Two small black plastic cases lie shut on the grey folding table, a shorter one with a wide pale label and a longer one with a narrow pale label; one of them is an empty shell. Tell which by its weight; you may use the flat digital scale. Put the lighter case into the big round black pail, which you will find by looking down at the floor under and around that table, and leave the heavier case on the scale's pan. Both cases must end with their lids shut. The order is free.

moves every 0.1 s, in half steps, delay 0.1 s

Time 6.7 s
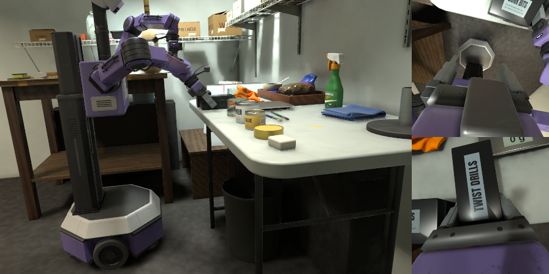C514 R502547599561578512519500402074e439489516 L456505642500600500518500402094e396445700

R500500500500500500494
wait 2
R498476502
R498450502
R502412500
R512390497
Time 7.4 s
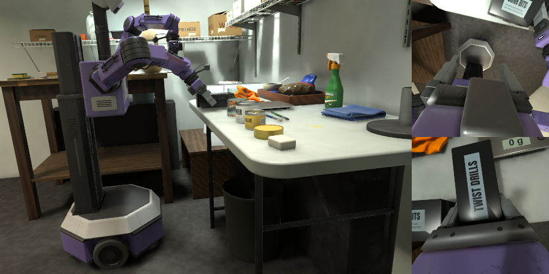C514 R502544599561579512519500402075e438488516 L456505642500600500518500402094e396445700

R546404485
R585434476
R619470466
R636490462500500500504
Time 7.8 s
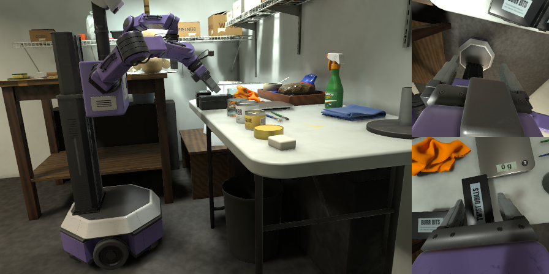C514 R510530597561579512519500402075e436484516 L456505642500600500518500402094e396445700

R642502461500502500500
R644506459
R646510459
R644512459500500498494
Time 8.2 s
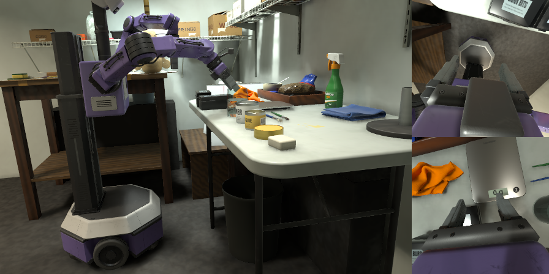C514 R531530591560579511519500402069e442484521 L456505642500600500518500402094e396445700

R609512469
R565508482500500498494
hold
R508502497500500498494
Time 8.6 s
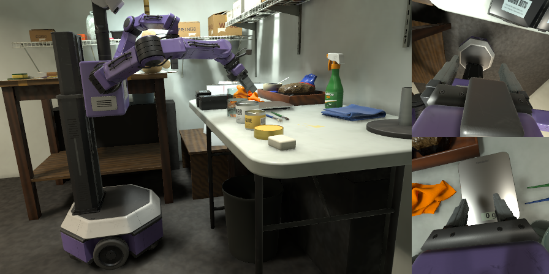C514 R547531587560579512519500402057e448486528 L456505642500600500518500402094e396445700

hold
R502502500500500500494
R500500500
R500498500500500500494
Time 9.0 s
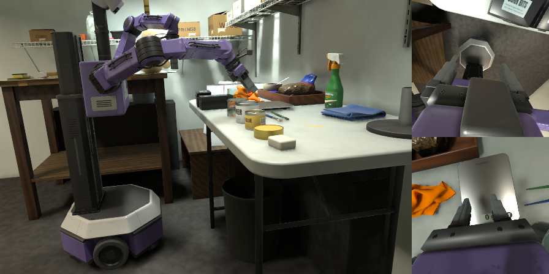C514 R548531587560579512519500402045e448487528 L456505642500600500518500402094e396445700

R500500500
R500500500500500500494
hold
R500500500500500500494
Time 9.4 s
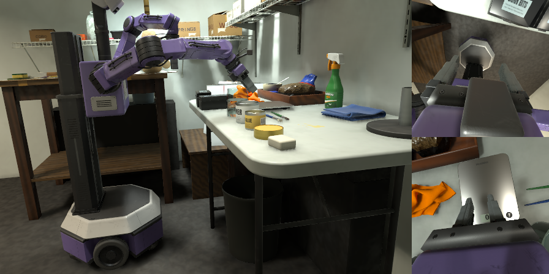C514 R548531587560579512519500402033e448487528 L456505642500600500518500402094e396445700

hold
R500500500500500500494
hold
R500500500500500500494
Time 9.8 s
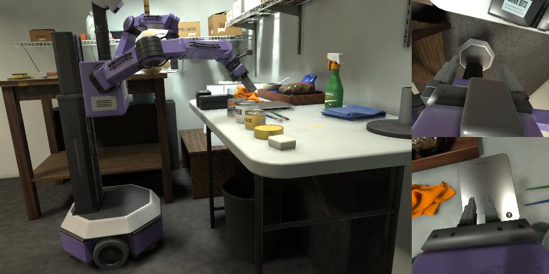C514 R548531587560579512519500402021e448487528 L456505642500600500518500402094e396445700

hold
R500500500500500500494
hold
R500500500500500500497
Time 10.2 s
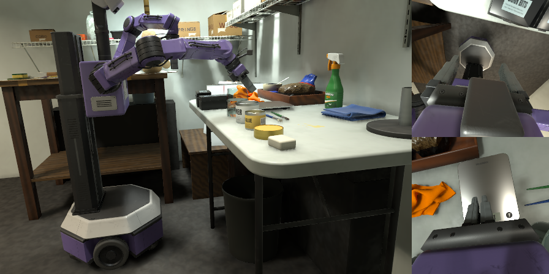C514 R548531587560579512519500402009e448487528 L456505642500600500518500402094e396445700

hold
R498498502500500500540
R481494506500500500540
R459490509500500500540
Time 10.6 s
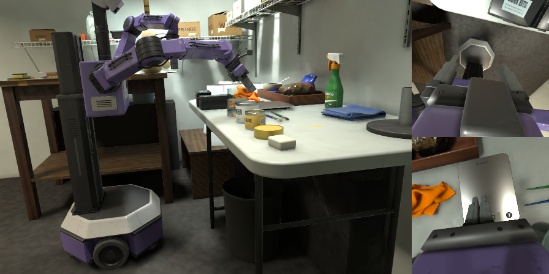C514 R548531587560579512519500402022e448487528 L456505642500600500518500402094e396445700

R426484515500500500540
R397478522500500500537
R376474527
R363474532
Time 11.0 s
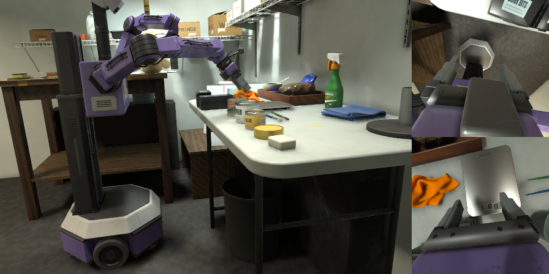C514 R537529589561579512519500402084e445485524 L456505642500600500518500402094e396445700

R357480533
R355488533
R357500531
R361512530
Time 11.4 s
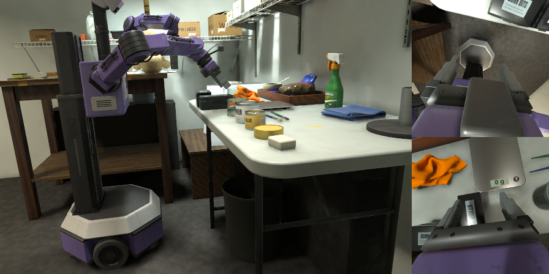C514 R515526594561579512519500402084e437483518 L456505642500600500518500402094e396445700

R382520526500498502500
R405522521
R438518515
hold
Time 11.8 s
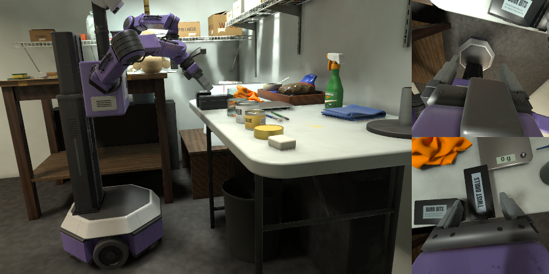C514 R497528598561579512519500402084e433483514 L456505642500600500518500402094e396445700

hold
R496502502500500500500
hold
hold
R506518499
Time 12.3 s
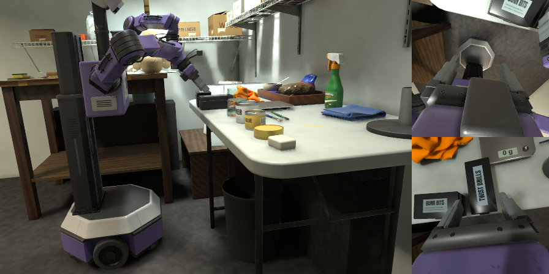C514 R495529599560579512519500402084e432483513 L456505642500600500518500402094e396445700

R514536500
R522560501
R526574501498500500500
R526572503
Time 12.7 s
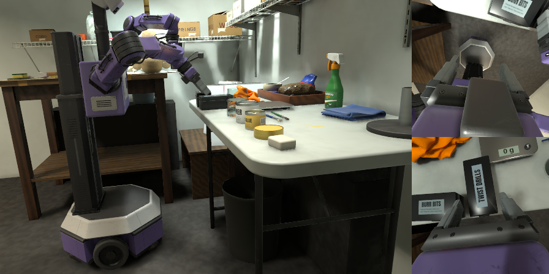C514 R496533599560579512520500402084e433484514 L456505642500600500518500402094e396445700

R522562503
R518550504
R514538504
R508526501
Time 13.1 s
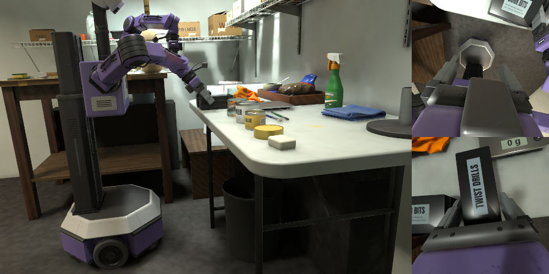C514 R500544599560579511519499402084e437486515 L456505642500600500518500402094e396445700

R504514500
hold
R500500500500500500494
hold
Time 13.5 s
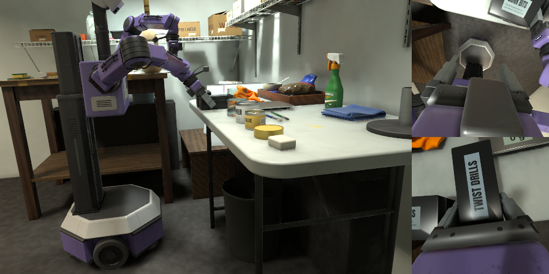C514 R501547599560579512519499402084e438487516 L456505642500600500518500402094e396445700

R500500500500500500494
hold
R500500500500500500494
hold
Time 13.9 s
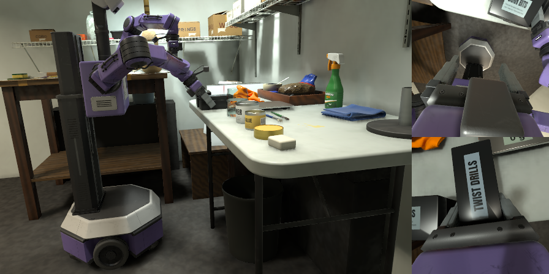C514 R501547599560579512519499402074e438487516 L456505642500600500518500402094e396445700

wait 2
R498476500
R498450500
R502412500
R515392496
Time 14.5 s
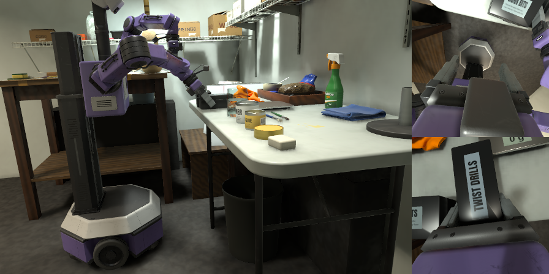C514 R501545599560579512520499402074e437487516 L456505642500600500518500402094e396445700

R550402486
R587432476
R621466468
R638488462
